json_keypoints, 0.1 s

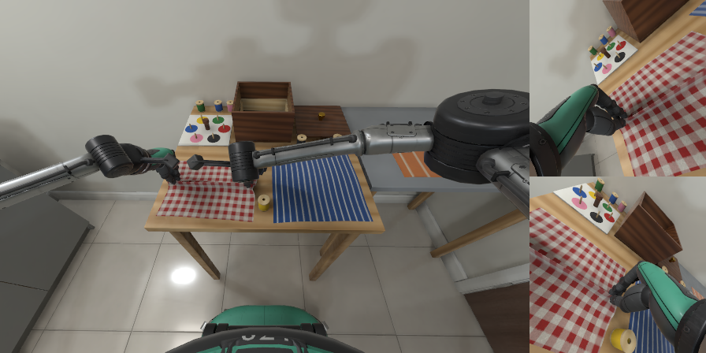R 481 48 35, 0 0 -100, 100 -5 0, 0, tips 14 37 125, 23 47 124, 7 50 125, -10 40 61, -21 40 55. L 495 268 34, -1 0 -100, -100 6 1, 0, tips 15 -37 125, 24 -48 125, 6 -48 126, -10 -40 63, -21 -39 57. Base. Head 0 45. Camera 132 0 499, 62 0 -78, 0 -100 0
{"right": {"points": [481.6, 47.9, 154.9, 471.1, 48.5, 34.9, 491.1, 47.5, 34.8], "thumb": [14.2, 37.0, 125.1], "index": [22.9, 46.8, 124.4], "middle": [6.9, 49.6, 125.3], "ring": [-9.5, 40.0, 61.1], "little": [-20.7, 39.9, 55.1]}, "left": {"points": [495.5, 268.0, 153.8, 484.8, 268.6, 33.9, 504.8, 267.4, 33.7], "thumb": [14.7, -37.0, 125.3], "index": [24.3, -47.6, 124.9], "middle": [6.2, -48.1, 126.3], "ring": [-9.8, -40.0, 63.4], "little": [-21.0, -39.3, 57.0]}, "base": [0.0, 0.0, 0.000], "head": [-0.002, 0.785]}

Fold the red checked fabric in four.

{"right": {"points": [477.0, 48.6, 177.7, 466.4, 48.9, 57.8, 486.4, 47.9, 57.7], "thumb": [16.1, 52.1, 120.2], "index": [21.4, 42.1, 122.4], "middle": [5.8, 43.2, 122.0], "ring": [-9.6, 40.0, 59.0], "little": [-20.7, 39.8, 53.1]}, "left": {"points": [491.1, 266.6, 177.9, 480.5, 267.2, 58.0, 500.5, 266.0, 57.9], "thumb": [15.9, -53.0, 120.3], "index": [22.2, -42.2, 123.2], "middle": [5.5, -41.5, 122.9], "ring": [-9.8, -40.0, 60.4], "little": [-20.0, -39.3, 55.0]}, "base": [-0.1, 0.1, 0.000], "head": [-0.002, 0.784]}
